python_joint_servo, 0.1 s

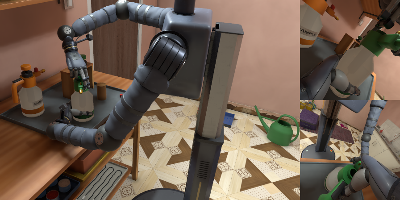R joints 92 26 -107 81 -47 74 89, 477 -61 1014, -2 -2 -100, -72 70 0, 96, tips 16 -12 123, 24 104 125, 6 107 125, -10 40 66, -21 39 59. L joints 26 10 -36 55 116 -64 -30, 470 -61 877, -56 -81 -21, -80 59 -14, 95, tips 15 3 125, 21 -112 119, 4 -102 126, -12 -102 123, -28 -105 101. Torso joints 781. Base. Camera -32 962 1558, 16 -86 -49, -97 -21 6
right.servo_j([1.610, 0.453, -1.859, 1.421, -0.826, 1.291, 1.550])
right.gripper.move(0.096)
right.move_thumb(0.016, -0.012, 0.123)
right.move_index(0.024, 0.104, 0.125)
right.move_middle(0.006, 0.107, 0.125)
right.move_ring(-0.010, 0.040, 0.066)
right.move_little(-0.021, 0.039, 0.059)
left.servo_j([0.455, 0.166, -0.631, 0.963, 2.032, -1.121, -0.529])
left.gripper.move(0.095)
left.move_thumb(0.015, 0.003, 0.125)
left.move_index(0.021, -0.112, 0.119)
left.move_middle(0.004, -0.102, 0.126)
left.move_ring(-0.012, -0.102, 0.123)
left.move_little(-0.028, -0.105, 0.101)
torso.move(0.781)
base.move(0.000, 0.000, 0.000)

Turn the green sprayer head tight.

right.servo_j([1.674, 0.596, -1.942, 1.639, -0.874, 0.910, 1.985])
right.move_thumb(0.018, -0.010, 0.124)
right.move_index(0.024, 0.105, 0.125)
right.move_middle(0.005, 0.104, 0.126)
right.move_little(-0.022, 0.040, 0.058)
left.servo_j([0.452, 0.168, -0.629, 0.969, 2.030, -1.114, -0.530])
left.gripper.move(0.080)
left.move_thumb(0.013, -0.030, 0.126)
left.move_index(0.021, -0.104, 0.122)
left.move_middle(0.004, -0.077, 0.125)
left.move_ring(-0.012, -0.097, 0.124)
